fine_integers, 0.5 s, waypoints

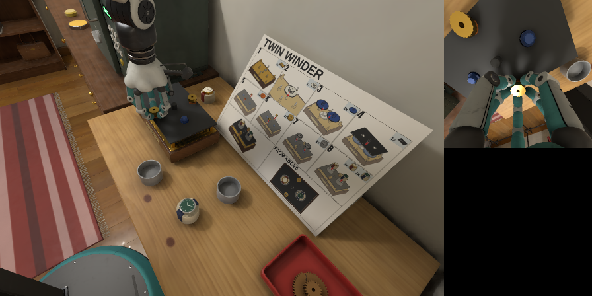R 464 265 97, 0 0 -100, -99 -17 0, 25, tips 0 -20 147, 20 -6 147, 12 17 147, -13 17 146, -19 -6 147. Camera 396 -240 505, 33 57 -76, 89 -45 5
46402,26546,9747,23959,-20252,-2,2548,0,-2019,14654,1965,-624,14657,1195,1660,14679,-1291,1728,14620,-1918,-622,14676

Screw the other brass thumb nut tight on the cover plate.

46396,26582,9782,19858,-24371,-58,743,0,-1439,14509,1224,-409,14394,749,1077,14403,-847,1239,14426,-1177,-363,14404
